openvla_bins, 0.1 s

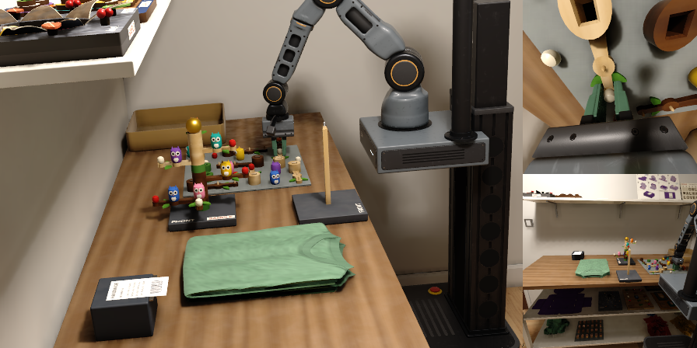R 57 -74 2357, 7 94 34, -100 5 6, 16. Base. Camera 1594, -8 -94 -34

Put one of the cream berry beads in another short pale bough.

128 126 127 130 128 128 74 128 128 128
